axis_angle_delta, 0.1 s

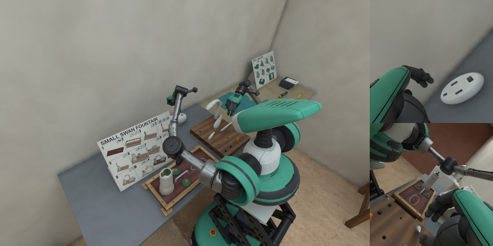R 383 -241 162, -8 41 -91, -16 89 42, 29, tips 15 24 125, 24 69 125, 6 69 126, -10 40 66, -22 39 60. L 662 -5 161, -1 0 -100, -95 30 1, 85, tips 15 3 124, 24 -96 126, 6 -97 125, -10 -40 66, -21 -39 60. Base. Camera -45 622 889, 52 -53 -67, -69 -73 4

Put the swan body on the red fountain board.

right position: 0.0 0.0 0.0; rotation: 0.95 0.32 -0.05 0.1; gripper: 3.0; thumb: 0.0 0.0 0.0; middle: 0.0 0.0 0.0; ring: 0.0 0.0 0.0; little: 0.0 0.0 0.0
left position: 2.6 -2.8 -4.1; rotation: 0.00 -0.81 -0.59 0.9; gripper: 8.5; thumb: 0.0 0.0 0.0; index: 0.0 0.0 0.0; middle: 0.0 0.0 0.0; little: 0.0 0.0 0.0
base: 0.0 0.0 0.0
